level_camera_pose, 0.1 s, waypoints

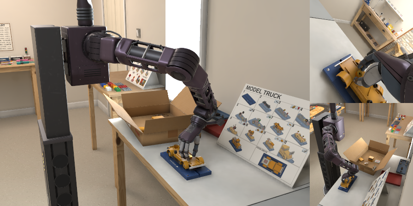R 127 517 1068, 0 100 0, -77 0 -63, 25, tips 13 20 104, 20 58 105, 5 58 105, -9 34 55, -18 33 50. Base. Camera 575, 0 28 96, 100 1 0
R532629517500600500423500437025t500500500i500500500m500500500r500500500l500500500 B500500500

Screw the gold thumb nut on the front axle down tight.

R532629517500600500428500431026r500500499l500499500
